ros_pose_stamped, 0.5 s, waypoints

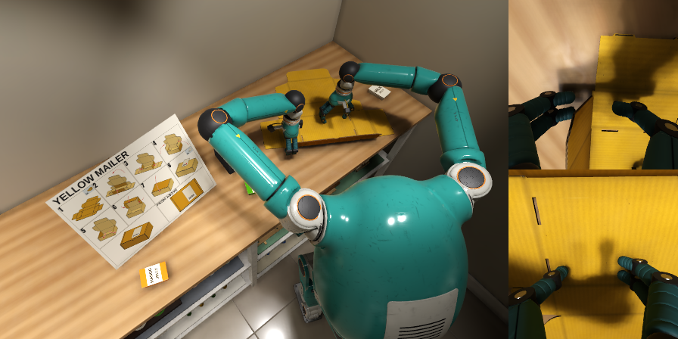R 570 -59 18, 1 1 -100, 0 100 1, 71, tips 0 -45 145, 12 43 146, -12 43 146. L 465 162 20, 0 -1 -100, 100 -4 0, 46, tips 0 33 129, 12 -31 130, -12 -30 131. Base. Camera -214 411 976, 52 -9 -85, -17 -98 0
right_pose: {position: {x: 0.5696, y: -0.0594, z: 0.0184}, orientation: {x: -0.002, y: 1.000, z: 0.004, w: 0.006}}
right_gripper: {position: 0.0714}
right_thumb: {thumb_x: 0.0000, thumb_y: -0.0454, thumb_z: 0.1449}
right_index: {index_x: 0.0115, index_y: 0.0430, index_z: 0.1456}
right_middle: {middle_x: -0.0115, middle_y: 0.0433, middle_z: 0.1459}
left_pose: {position: {x: 0.4646, y: 0.1617, z: 0.0202}, orientation: {x: 0.720, y: 0.694, z: -0.001, w: 0.003}}
left_gripper: {position: 0.0464}
left_thumb: {thumb_x: 0.0000, thumb_y: 0.0330, thumb_z: 0.1291}
left_index: {index_x: 0.0115, index_y: -0.0307, index_z: 0.1304}
left_middle: {middle_x: -0.0115, middle_y: -0.0303, middle_z: 0.1305}
base: {forward: 0.0000, left: 0.0000, turn_left: 0.000}

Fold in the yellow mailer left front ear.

right_pose: {position: {x: 0.5669, y: -0.0618, z: -0.0009}, orientation: {x: -0.005, y: 1.000, z: -0.001, w: -0.002}}
right_gripper: {position: 0.0712}
right_thumb: {thumb_x: 0.0000, thumb_y: -0.0438, thumb_z: 0.1458}
right_index: {index_x: 0.0115, index_y: 0.0431, index_z: 0.1464}
right_middle: {middle_x: -0.0115, middle_y: 0.0441, middle_z: 0.1469}
left_pose: {position: {x: 0.4762, y: 0.1653, z: 0.0192}, orientation: {x: 0.720, y: 0.694, z: -0.002, w: 0.002}}
left_gripper: {position: 0.0472}
left_thumb: {thumb_x: 0.0000, thumb_y: 0.0326, thumb_z: 0.1300}
left_index: {index_x: 0.0115, index_y: -0.0314, index_z: 0.1303}
left_middle: {middle_x: -0.0115, middle_y: -0.0319, middle_z: 0.1305}
base: {forward: 0.0000, left: -0.0001, turn_left: 0.000}
